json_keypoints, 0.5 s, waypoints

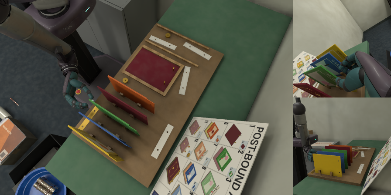R 415 -252 106, 98 0 -18, -1 -100 0, 22, tips 15 29 124, 21 65 125, 4 66 125, -12 66 122, -28 68 109. Base. Camera 741 -293 702, -21 27 -94, 84 53 -4
{"arm": {"points": [297.3, -251.3, 127.3, 415.5, -231.0, 106.3, 415.3, -272.7, 106.2], "thumb": [15.1, 28.7, 124.2], "index": [21.0, 65.0, 125.0], "middle": [4.0, 65.8, 125.0], "ring": [-12.5, 66.3, 121.8], "little": [-27.8, 68.2, 109.0]}, "base": [0.0, 0.0, 0.000]}

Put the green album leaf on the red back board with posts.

{"arm": {"points": [351.0, -249.1, 126.1, 469.1, -236.4, 105.0, 469.0, -262.6, 105.0], "thumb": [15.7, 35.4, 123.0], "index": [21.0, 61.7, 124.1], "middle": [4.0, 63.6, 125.5], "ring": [-12.5, 62.3, 121.8], "little": [-27.8, 64.2, 109.0]}, "base": [0.1, -0.1, 0.000]}
